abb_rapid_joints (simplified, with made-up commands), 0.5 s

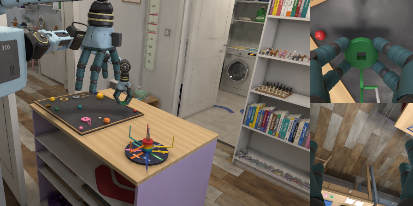R joints 128 4 -124 43 -44 100 121, 562 -93 1219, 0 0 -100, 0 100 0, 112, tips 19 -66 131, 19 66 131, -19 66 131, -19 -66 131. L joints 47 97 -78 74 -76 62 -161, 307 656 863, 0 0 -100, -71 -71 0, 28, tips 19 22 130, 19 -22 130, -19 -23 131, -19 23 130. Torso joints 725. Base. Camera 867 -644 1400, -25 90 -35, 95 30 9
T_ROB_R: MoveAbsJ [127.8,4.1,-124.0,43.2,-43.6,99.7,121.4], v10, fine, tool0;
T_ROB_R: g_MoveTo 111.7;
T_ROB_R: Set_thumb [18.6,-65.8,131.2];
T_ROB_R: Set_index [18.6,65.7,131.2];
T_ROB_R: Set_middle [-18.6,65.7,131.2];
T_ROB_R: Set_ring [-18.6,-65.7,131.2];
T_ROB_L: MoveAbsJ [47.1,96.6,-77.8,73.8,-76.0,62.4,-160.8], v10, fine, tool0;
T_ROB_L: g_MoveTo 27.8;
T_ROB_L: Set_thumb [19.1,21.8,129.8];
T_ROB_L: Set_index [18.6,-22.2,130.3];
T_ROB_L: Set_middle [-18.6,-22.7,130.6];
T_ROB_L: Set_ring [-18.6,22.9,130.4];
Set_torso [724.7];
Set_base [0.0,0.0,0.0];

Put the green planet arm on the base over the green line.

T_ROB_R: MoveAbsJ [127.8,4.2,-124.1,43.1,-43.6,99.7,121.3], v10, fine, tool0;
T_ROB_L: MoveAbsJ [48.2,94.5,-72.8,80.6,-82.3,66.5,-125.8], v100, fine, tool0;
T_ROB_L: g_MoveTo 12.8;
T_ROB_L: Set_thumb [18.8,11.9,127.1];
T_ROB_L: Set_index [18.6,-6.5,125.5];
T_ROB_L: Set_middle [-18.6,-6.1,125.6];
T_ROB_L: Set_ring [-18.6,6.8,125.5];
Set_base [-0.1,0.0,0.0];
